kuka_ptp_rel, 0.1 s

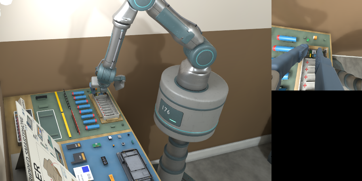R joints 31 46 123 -75 39 -17, 319 -350 49, -32 -51 -80, -84 54 0, 27. Torso joints 284. Base. Camera 1198 658 958, -63 -55 -55, -71 69 13

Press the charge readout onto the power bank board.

PTP_REL {A1 0.01, A2 0.11, A3 0.00, A4 -0.14, A5 -0.03, A6 0.17}
